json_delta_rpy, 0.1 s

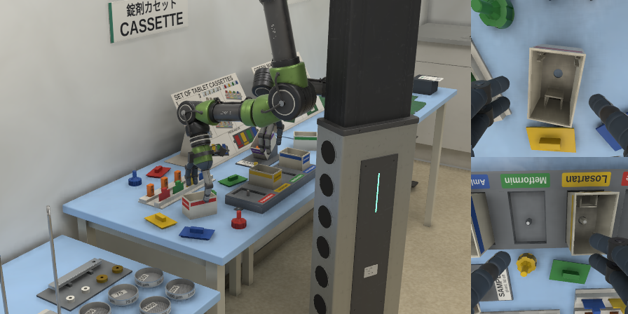R 341 19 146, -1 2 -100, -55 83 2, 81, tips 0 -49 145, 12 49 147, -12 49 147. L 249 330 83, 18 1 -98, -98 -2 -18, 82, tips 0 50 146, 12 -49 147, -12 -49 147. Base. Camera -1414 1069 860, 83 -43 -35, -46 -89 0

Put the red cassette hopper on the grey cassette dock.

{"right": {"position": {"x": 16.7, "y": -19.2, "z": 2.1}, "rotation": {"roll": 0.1, "pitch": 0.2, "yaw": 1.9}, "grip": 0.65}, "left": {"position": {"x": 0.1, "y": -0.4, "z": 0.1}}}
